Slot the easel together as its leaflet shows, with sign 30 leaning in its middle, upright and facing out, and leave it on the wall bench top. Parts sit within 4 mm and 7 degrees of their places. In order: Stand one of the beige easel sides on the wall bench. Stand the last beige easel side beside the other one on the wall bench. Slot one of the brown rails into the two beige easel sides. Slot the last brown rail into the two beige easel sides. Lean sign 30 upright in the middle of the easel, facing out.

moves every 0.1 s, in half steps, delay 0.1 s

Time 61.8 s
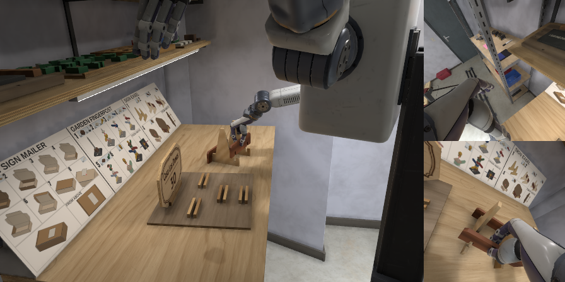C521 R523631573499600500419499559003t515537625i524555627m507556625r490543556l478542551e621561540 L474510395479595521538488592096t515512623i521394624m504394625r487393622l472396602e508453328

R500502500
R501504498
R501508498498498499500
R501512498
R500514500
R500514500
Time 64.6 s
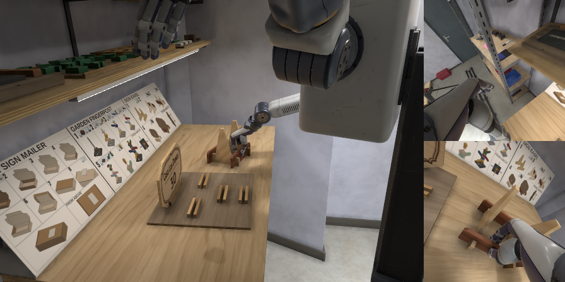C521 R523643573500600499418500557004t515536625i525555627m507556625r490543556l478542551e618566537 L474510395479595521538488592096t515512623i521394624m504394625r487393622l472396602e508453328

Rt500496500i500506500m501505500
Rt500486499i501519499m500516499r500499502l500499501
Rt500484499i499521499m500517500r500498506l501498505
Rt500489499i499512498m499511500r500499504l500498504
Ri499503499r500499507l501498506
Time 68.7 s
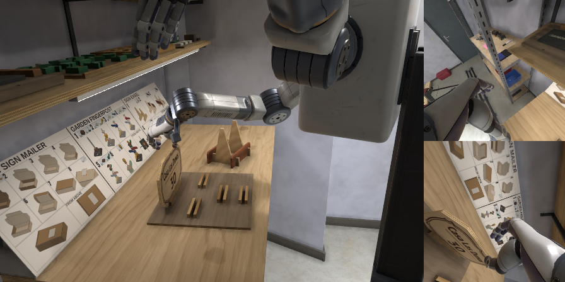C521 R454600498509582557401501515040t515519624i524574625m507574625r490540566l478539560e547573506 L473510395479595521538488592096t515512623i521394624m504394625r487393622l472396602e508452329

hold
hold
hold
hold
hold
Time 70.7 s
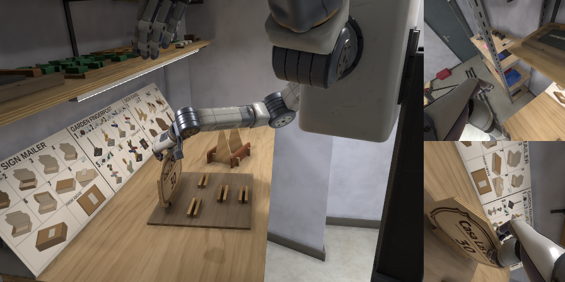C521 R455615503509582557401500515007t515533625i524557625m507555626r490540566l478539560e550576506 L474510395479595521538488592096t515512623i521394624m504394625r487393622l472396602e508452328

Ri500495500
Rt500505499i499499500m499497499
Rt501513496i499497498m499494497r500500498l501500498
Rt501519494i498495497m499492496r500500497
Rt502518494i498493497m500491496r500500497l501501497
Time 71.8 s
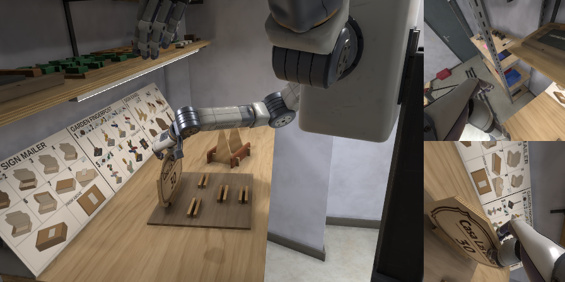C521 R455614503509582556401500515004t516535624i523554625m507554626r490540560l479540554e550576506 L474510395479595521538488592096t515512623i521394624m504394625r487393622l472396602e508453328

R501456498i499493497r500501498l500501498
R501464498
R500478500
Rr499501499l500501499
R500498500
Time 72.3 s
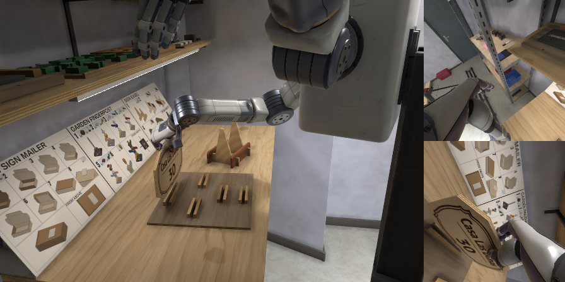C521 R455606503509582556401500515004t516535624i524554625m506553625r490541557l478541552e549574508 L474510395479595521538488592096t515512623i521394624m504394625r487393622l472396602e508452328

hold
hold
R505486505
R511470513
R526452534499504498500
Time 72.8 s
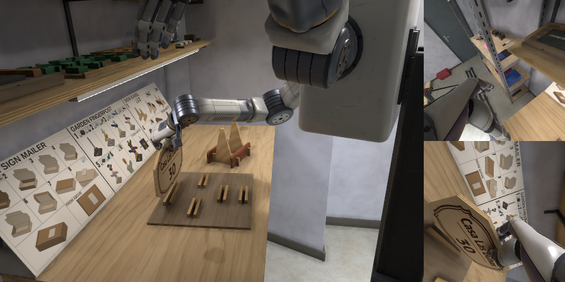C521 R455605504509582556401501515004t516535624i524554625m506553625r490542556l478541551e549574508 L474510395479595521538488592096t515512623i521394624m504394625r487393622l472396602e508453328

R541444553499506498500e522486548
R554434569499508496500e530482558
R560428577499510496500e533478561
R562426577498510493500t500516495r500501499
R561426579498510493500
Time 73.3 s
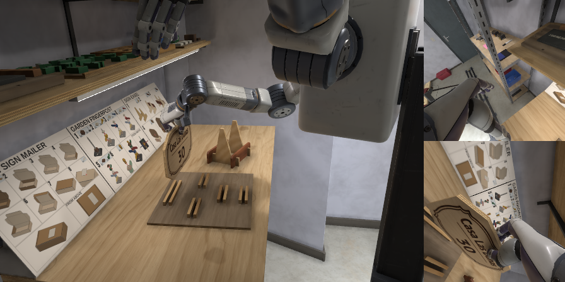C521 R465592516513582555402502520004t516535624i524554625m506553625r490542556l478541551e555571518 L474510395479595521538488592096t515512623i521394624m504394625r487393622l472396602e508453328

R561428579500510494500
R562432582500510494500
R568442585498512493500
R570450590498512493500
R571464594498512491500
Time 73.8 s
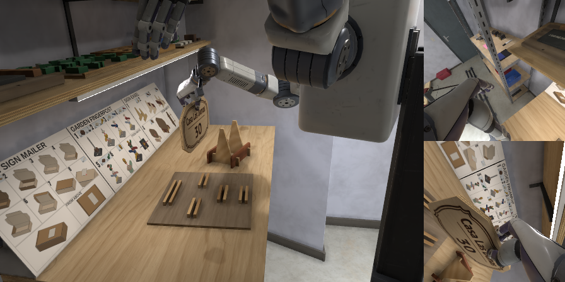C521 R478577532520582553404507526004t516535624i524554625m506553625r490543556l478542551e563565530 L473510395479595521538488592096t515512623i521394624m504394625r487393622l472396602e508453328

R573476597496512491500e560476546
R575490597496512491500e567478543
R575502596496512491500
R575512596497512489500
R573520595495512488500t499516494
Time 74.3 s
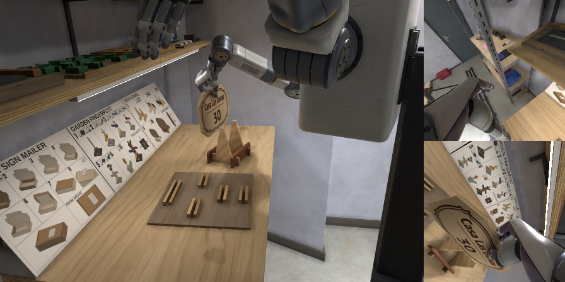C521 R496571554531582548407514535004t516535624i524554625m506553625r490543556l478542551e578561540 L474510395479595521538488592096t515512623i521394624m504394625r487393622l472396602e508453328

R571530594497512489500
R564546590496510491500
R546568573498508493500
R529588554497506495500
R508592529
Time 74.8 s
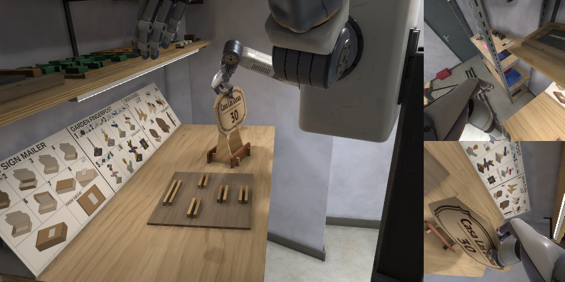C521 R512578576542580543413523543004t515535624i524554625m506553625r490543556l478542551e592559544 L474510395479595521538488592096t515512623i521394624m504394625r487393622l472396602e508453328

R498584514
R493564502
R494546500
R496528499
R498514499
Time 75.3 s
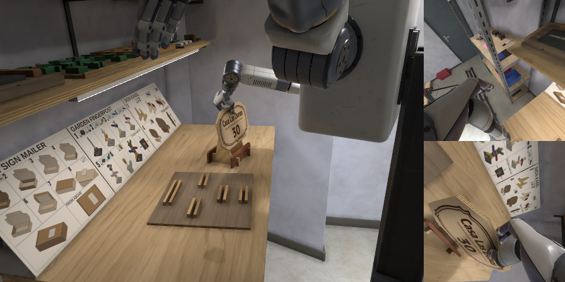C521 R514598581544580541414524544004t516535624i524554625m506553625r490543556l478542551e594564541 L473510395479595521538488592096t515512623i521394624m504394625r487393622l472396602e508453328

R500506500
hold
hold
hold
R498500499499500498500
R498504501497502497500
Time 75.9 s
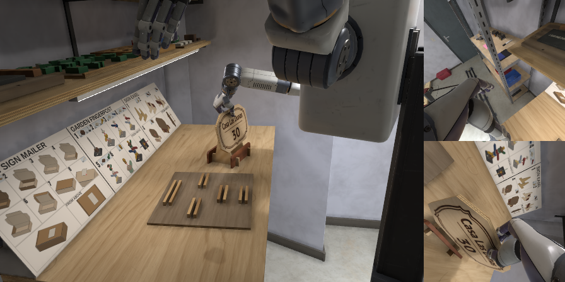C521 R514601582544580541414524544004t516535624i524554625m506553625r490543556l478542551e594565541 L474510395479595521538488592096t515512623i521394624m504394625r487393622l472396602e508453329

R495508503495502495500
R493512502495502495500
R493512502496502493500
R496510501t498516494i498492497m500492496
R500510500
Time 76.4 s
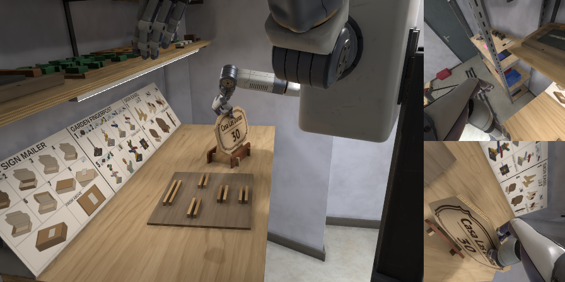C521 R513603582547580538415529545004t516535624i524554625m506553625r490543556l478542551e591565540 L474510395479595521538488592096t515512623i521394624m504394625r487393622l472396602e508453329

R501510498
R503512497
R503512497
R502512499
R502512499
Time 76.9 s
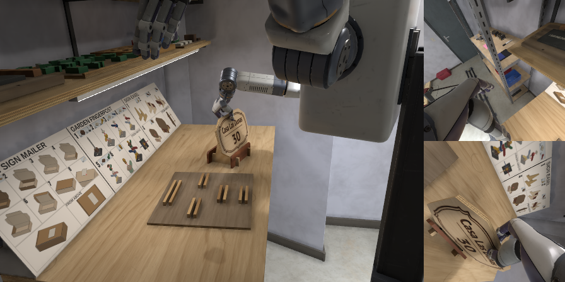C521 R513606582548579537416530545004t515535624i523554625m506553625r490543556l478542551e591566540 L474510395479595521538488592096t515512623i521394624m504394625r487393622l472396602e508453329

R502512499
R503512497
R502508499
hold
hold
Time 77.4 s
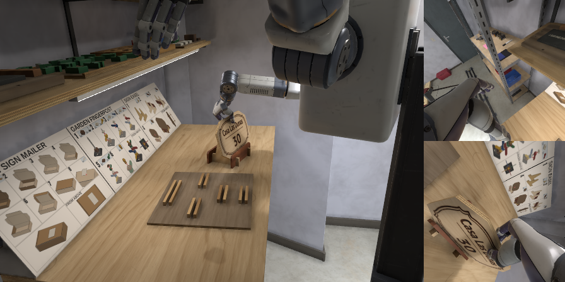C521 R514608582548579538416530545004t515535624i523554625m506553625r490543556l478542551e591567539 L474510395479595521538488592096t515512623i521394624m504394625r487393622l472396602e508453328

R500504500t499508498i499496499m500496498
Rt501500500i500501500m500499500
Rt500498500i500502500m500502500
Rt500496500i500504500m500504500
Rt500491500i501512500m500514500r500499502l500499501
Rt500479500i500523500m500525500r500498506l501497503
R500498500t500481500i500523500m500523500r500499504l501498505
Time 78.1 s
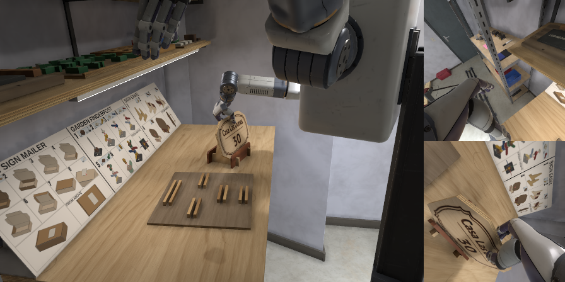C521 R514609582548579537416530545021t515527625i524563625m507563625r490542557l478541552e591567539 L474510395479595521538488592096t515512623i521394624m504394625r487393622l472396602e508453328

Rm500515500r500499503
Rr500499505l500500502
Rl500500502
Rr500500504
Rl501500502
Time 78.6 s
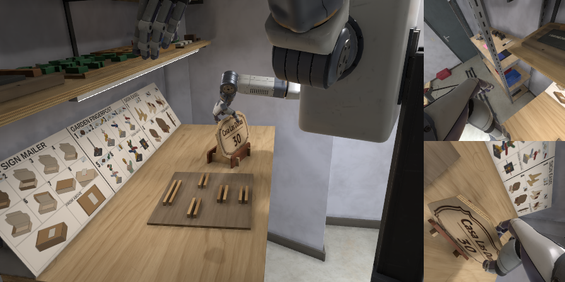C521 R514609582548579537416530545057t515511624i524583625m507583626r490540564l478539556e591567539 L474510395479595521538488592096t515512623i521394624m504394625r487393622l472396602e508453328

hold
Rl500500502
R500498500
R498496499l500500501
R496490499
R495482496
R489466495
R481444493
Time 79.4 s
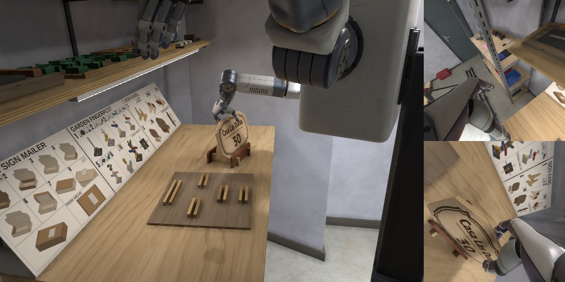C521 R513607581548579537416530545057t515510624i524583625m507583626r490540566l478539559e591566539 L474510395479595521538488592096t515512623i521394624m504394625r487393622l472396602e508453328

R486428484
R501424465e496478513
R528434445
R551452427
R563468424
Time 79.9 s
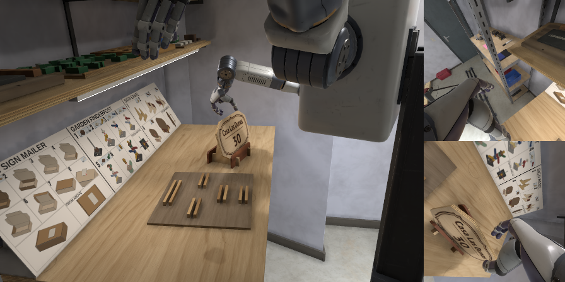C521 R512592576548579538416530545057t515510624i524583625m507583626r490540566l478539559e590563541 L473510395479595521538488592096t515512623i521394624m504394625r487393622l472396602e508452329

R561478430
R548484445
R532492459
R520494474
R510496486
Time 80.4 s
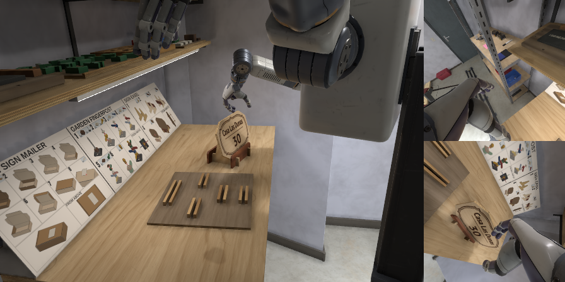C521 R524587561548579538416529545057t515510624i524583625m507583626r490540566l478539559e600564541 L474510395479595521538488592096t515512623i521394624m504394625r487393622l472396602e508452328

R506498493
hold
hold
hold
hold
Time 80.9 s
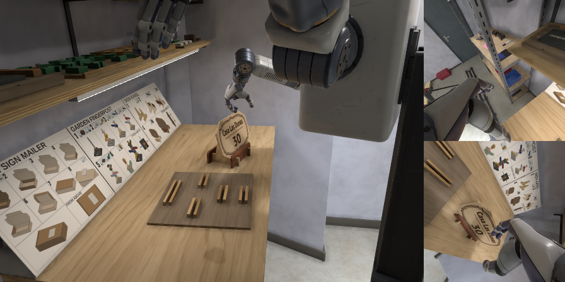C521 R526586559548579538416530545057t515510624i524583625m507583626r490540566l478539559e601564541 L474510395479595521538488592096t515512623i521394624m504394625r487393622l472396602e508452328

hold
hold
hold
hold
hold
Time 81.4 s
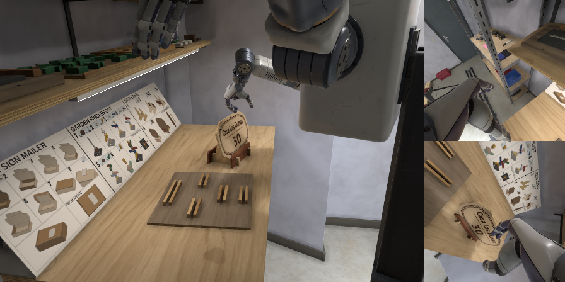C521 R526586559548579537416530545057t515510624i524583625m507583626r490540566l478539559e601564541 L474510395479595521538488592096t515512623i521394624m504394625r487393622l472396602e508452328

hold
hold
hold
hold
hold
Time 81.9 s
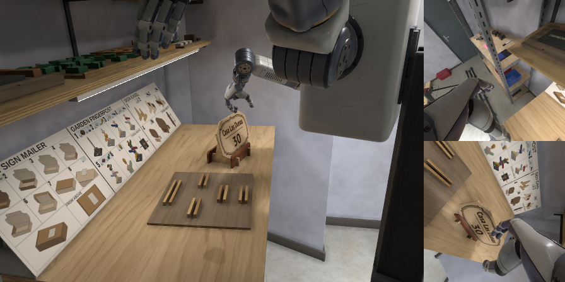C521 R526586559548579537416530545057t515510624i524583625m507583626r490540566l478539559e601564541 L474510395479595521538488592096t515512623i521394624m504394625r487393622l472396602e508452328

done
